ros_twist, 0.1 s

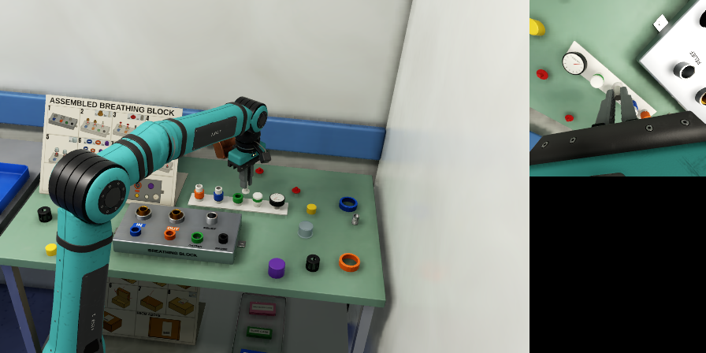R 573 -461 914, 0 -1 -100, -65 76 -1, 11. Base. Camera -713 -251 1845, 80 -17 -57, -16 -98 5

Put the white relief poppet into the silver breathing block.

twist: {linear: {x: -0.138, y: 0.178, z: 0.010}, angular: {x: 0.01, y: 0.01, z: -0.31}}
gripper: {position: 0.008}
cmd_vel: {linear: {x: 0.000, y: 0.000}, angular: {z: 0.00}}
